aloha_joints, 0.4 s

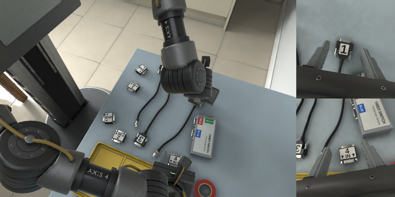R joints 81 6 -116 33 -42 62 -148, 648 -63 48, -21 71 -67, 96 29 0, 59. L joints 96 -9 -142 58 -72 23 66, 609 176 48, -1 43 -90, 100 3 0, 62. Torso joints 720. Camera 689 -240 725, -29 40 -87, 84 54 -3
[1.680, -0.163, -2.473, 1.011, -1.251, 0.405, 1.160, 0.56, 1.414, 0.111, -2.031, 0.569, -0.737, 1.084, -2.579, 0.54, 0.720]

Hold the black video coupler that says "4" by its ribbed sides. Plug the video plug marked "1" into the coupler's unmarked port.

[1.617, -0.158, -2.454, 0.963, -1.252, 0.356, 1.153, 0.56, 1.363, 0.082, -2.068, 0.499, -0.674, 1.109, -2.560, 0.54, 0.720]
